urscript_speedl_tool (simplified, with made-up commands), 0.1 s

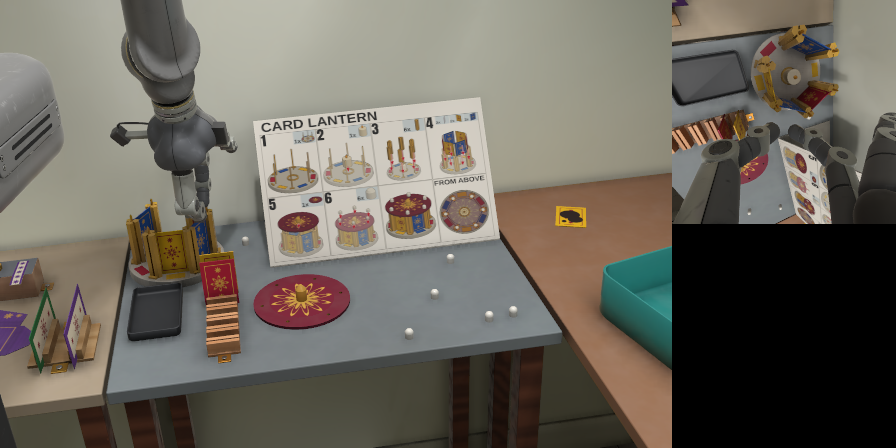R -245 552 1155, 1 96 29, 9 -29 95, 10, tips 0 -18 175, 30 122 160, 0 16 178, -30 124 158. Camera 688, -3 46 89, 100 6 0

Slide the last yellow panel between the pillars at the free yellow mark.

speedl(in_tool([-0.038, -0.047, -0.010, 0.10, -0.47, 1.47]), a=5)
rq_move(238)
set_thumb([0.000, 0.000, 0.000])
set_index([0.000, 0.000, 0.000])
set_middle([0.000, 0.000, 0.000])
set_ring([0.000, 0.000, 0.000])
